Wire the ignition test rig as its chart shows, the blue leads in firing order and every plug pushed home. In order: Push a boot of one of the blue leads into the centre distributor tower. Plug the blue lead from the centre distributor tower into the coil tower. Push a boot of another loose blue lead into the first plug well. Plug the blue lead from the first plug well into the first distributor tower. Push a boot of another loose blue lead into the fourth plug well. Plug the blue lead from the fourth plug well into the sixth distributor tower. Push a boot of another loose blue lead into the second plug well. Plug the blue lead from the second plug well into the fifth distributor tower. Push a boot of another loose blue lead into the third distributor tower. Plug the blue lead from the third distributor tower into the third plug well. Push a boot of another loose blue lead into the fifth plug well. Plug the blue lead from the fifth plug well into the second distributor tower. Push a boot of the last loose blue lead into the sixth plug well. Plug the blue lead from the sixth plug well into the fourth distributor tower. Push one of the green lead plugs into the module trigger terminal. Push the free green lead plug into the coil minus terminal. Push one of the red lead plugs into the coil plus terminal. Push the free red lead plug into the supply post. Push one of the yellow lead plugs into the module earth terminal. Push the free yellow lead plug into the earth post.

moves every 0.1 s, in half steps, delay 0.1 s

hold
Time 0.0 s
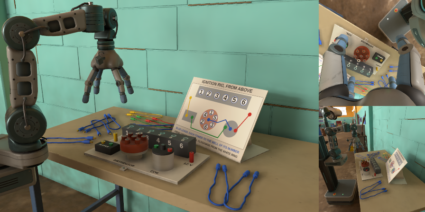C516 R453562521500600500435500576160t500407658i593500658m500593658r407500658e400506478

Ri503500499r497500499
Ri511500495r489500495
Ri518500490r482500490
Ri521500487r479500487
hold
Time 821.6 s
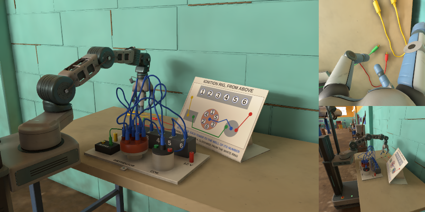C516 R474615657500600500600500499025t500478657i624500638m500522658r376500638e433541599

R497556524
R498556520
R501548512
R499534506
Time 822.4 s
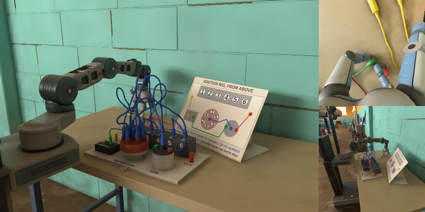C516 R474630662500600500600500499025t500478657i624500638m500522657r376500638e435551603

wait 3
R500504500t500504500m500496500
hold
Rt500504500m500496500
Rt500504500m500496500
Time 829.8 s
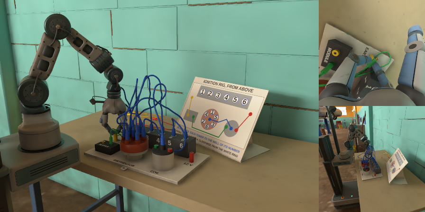C516 R447618580496600506576500565010t500486658i619500643m500515657r381500643e402503556

R500500500t500506497i499500501m500492496r498500499
Rt500509496i498500502m500487494r503500502
R498498504t500509495i495500504m500486493r507500505
R493496507i494500505r507500505
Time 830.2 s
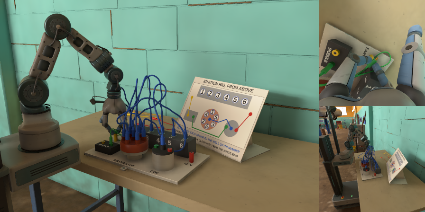C516 R446618580496600506576500565008t500487657i617500644m500514657r383500644e401503556

R489496511i494500505r507500505
R489498513i495500504r507500505
R488500515r507500505
R488502515r507500504
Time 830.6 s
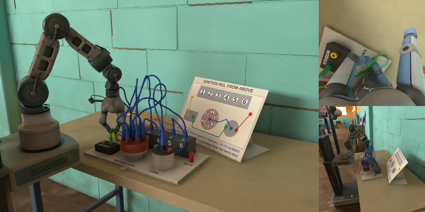C516 R444618582496600506576500565007t500487657i611500649m500514657r391500650e400503557

R489504511i499500501r507500504
R491508509r506500504
R495512506r507500503
R500516502
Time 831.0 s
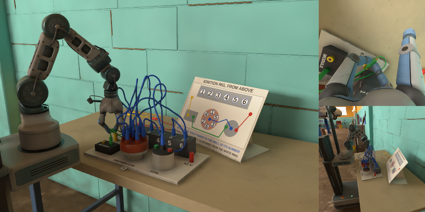C516 R442619584496600505576500565007t500487657i610500650m500514657r398500654e400503558

R502516498r502500501
R502518496r502500501
R505516492
R507512493
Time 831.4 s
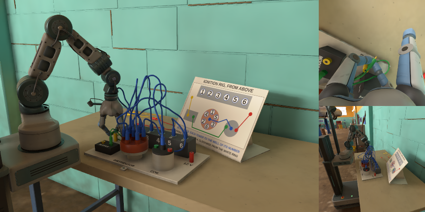C516 R443623584496600506576500565007t500488656i610500650m500514657r401500655e402505558

R505508494
hold
hold
hold
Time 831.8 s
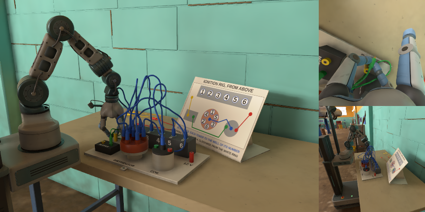C516 R443624583496600506576500565007t500488656i610500650m500514657r402500656e403505559

R496486504t500509495m500484491
R489470507498500500500
R482448500494500495500
R479430490493500493500
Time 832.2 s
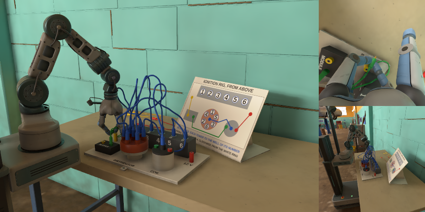C516 R441618584497600504576500565007t500488656i610500650m500514657r402500656e397502557

R476420481491500493500
R477420473491500493500
R476420459492496495500
R474420443496494500500
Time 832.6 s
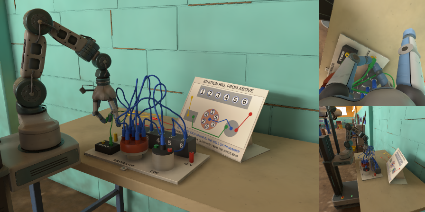C516 R436601578503600499575499566007t500488656i610500650m500514657r402500656e381498549

R475424427500492504500
R479432415502488504500
R488442404502486504500
R499454393502486504500e464502500
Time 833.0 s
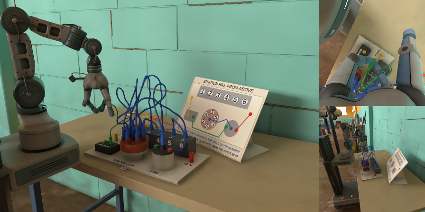C516 R432586560502600500569499572007t500488656i610500650m500514657r402500656e365497543

R512470385500486504500e491500511
R519480379498484502500e513502528
R527488380498482500500e535504546
R532494383496482498500e561504555
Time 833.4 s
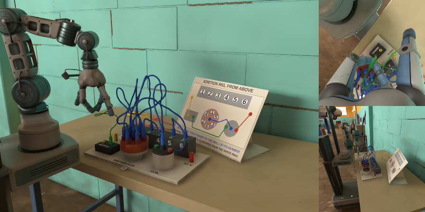C516 R434581539501600501562498579007t500488656i610500650m500514657r402500656e364497546

R537498381494480495500e583502551
R542504384495480493500e603500537
R548512386493478491500e613500518
R556516391493476487500e615498498
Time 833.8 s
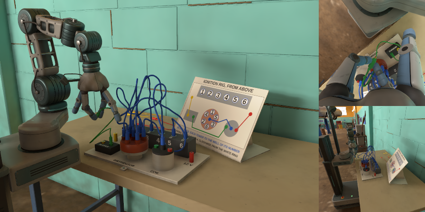C516 R443581515505600500549498587007t500488656i610500650m500514657r402500656e381498556

R565518400492474483500e607498481
R574522411492474477500e592496465
R582526430493474471500e573496453
R588526445494476465500e563496452
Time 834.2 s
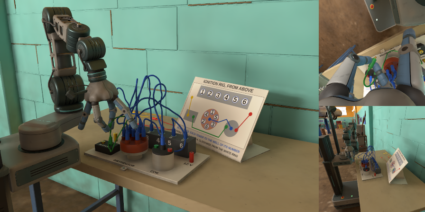C516 R459586494520598497529497596007t500488656i610500650m500514657r402500656e407497550

R593526459494476461500e551498451
R595528472492476459500e542500444
R595528480492478459500
R590528489492480461500
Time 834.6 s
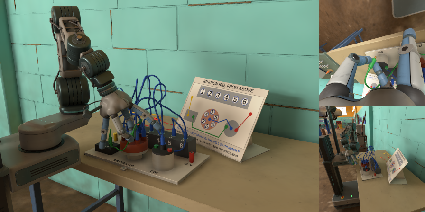C516 R480591487546589499511496599007t500488656i610500650m500514657r402500656e417497538

R575528514491484467500
R554526540493490475500
R530522557495494485500
R514518562
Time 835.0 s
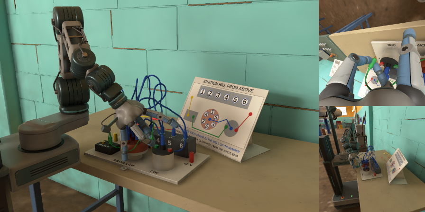C516 R492597494561580500501499600007t500488656i610500650m500514657r402500656e419498533

R505516563
R501514562e472502521
R502510555e468504517
R499506548e474502515
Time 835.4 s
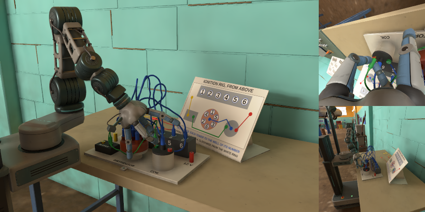C516 R493600506561579500501499600007t500488656i610500650m500514657r402500656e414498537

R501504544e480500516
R504506543e482500514
R500504540498500500500e483502510
R501502532e485500510
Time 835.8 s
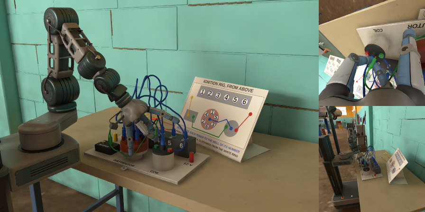C516 R493601515561579500501499600007t500488656i610500650m500514657r402500656e410498540

R500500518
R501500506
hold
hold
hold
